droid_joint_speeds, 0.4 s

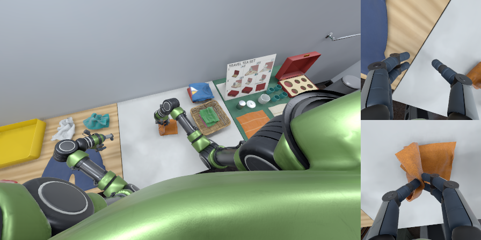R joints -22 5 97 35 -82 120, 473 3 880, 0 0 -100, -12 -99 0, 0, tips 0 -9 145, 12 8 146, -12 8 147. L joints 39 -8 119 49 -105 92, 409 361 943, 20 0 -98, 47 -88 10, 45, tips 0 31 146, 12 -30 147, -12 -30 147. Torso joints 697. Base. Camera 92 -16 1682, 42 -12 -90, -27 -96 0

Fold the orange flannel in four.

[0.25, -0.14, -0.05, 0.21, 0.09, -0.32, 1.00, 0.000, 0.000, 0.000, 0.000, 0.000, 0.000, 0.000, 0.000, 0.000, 0.00, 0.00, 0.00, 0.00, 0.00, 0.00, 0.64, 0.000, 0.000, 0.000, 0.000, 0.000, 0.000, 0.000, 0.000, 0.000, 0.000, 0.000, 0.000, 0.000]
